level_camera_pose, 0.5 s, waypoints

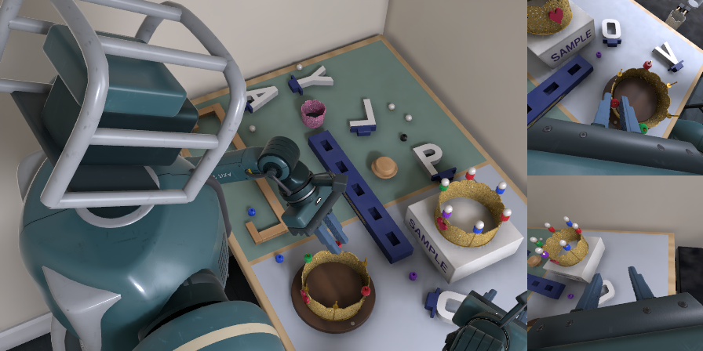R 392 1005 482, 51 59 62, 77 1 -64, 47. L 128 1056 637, 52 78 -34, -56 1 -83, 16. Base. Camera 1145, -1 80 60, 100 1 0
R598751371551559562577501436047 L532764409552578466444501417016 B500500500

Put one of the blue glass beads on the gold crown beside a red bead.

L532762409552578466444501417030
